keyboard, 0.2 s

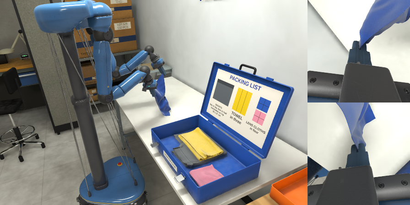R -44 631 1455, 21 93 31, 96 -14 -24, 2. L 45 540 1654, 46 89 0, -80 42 42, 2. Base. Camera 850, -3 43 90, 100 7 0

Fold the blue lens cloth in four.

R> d3 r21 s6 k4 e3 l3 x2 L> d8 r1 w4 k1 z2
